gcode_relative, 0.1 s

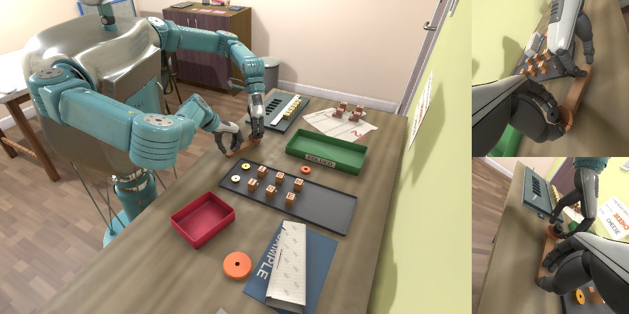R 421 24 30, 1 1 -100, 76 65 2, 18, tips 15 30 125, 24 63 125, 6 63 125. L 495 124 47, -1 1 -100, -44 90 1, 33, tips 15 -22 124, 24 -71 125, 6 -71 125. Base. Camera 658 -720 623, -21 75 -63, 97 25 -3

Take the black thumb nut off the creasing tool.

T1 G91 G1 X0.0 Y0.0 Z0.0 A0.0 B0.0 C0.0 S20.5
T2 G91 G1 X0.4 Y0.1 Z0.1 A0.0 B0.0 C-10.5 S34.1
